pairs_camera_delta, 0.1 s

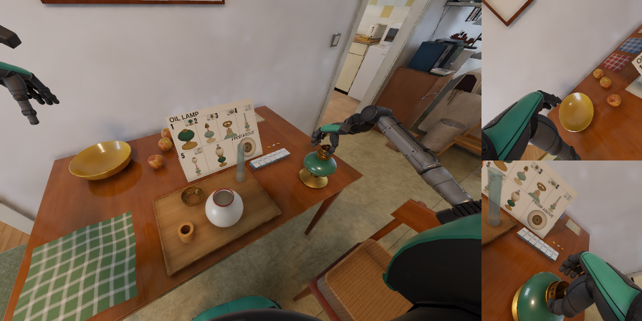R 332 -51 692, -1 72 69, -49 -61 63, 56, tips 18 10 124, 21 82 125, 4 82 125, -12 83 121, -28 85 109. L -535 -139 458, -1 72 70, 34 66 -67, 96, tips 15 12 123, 21 -106 124, 4 -106 125, -13 -107 122, -28 -104 102. Base. Head -15 41. Camera 627, 1 -72 -70

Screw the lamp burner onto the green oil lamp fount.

R: position x=-10 y=-3 z=+3 rotation rx=+0.1 ry=+0.0 rz=+0.0 grip=-17 thumb thumb_x=-1 thumb_y=+7 thumb_z=+0 index index_x=+0 index_y=+0 index_z=+0 middle middle_x=+0 middle_y=+1 middle_z=+0 ring ring_x=+0 ring_y=+0 ring_z=+0 little little_x=+0 little_y=-1 little_z=+0 | L: position x=+0 y=+0 z=+1 | base forward=+0 left=+0 turn_left=+0.0
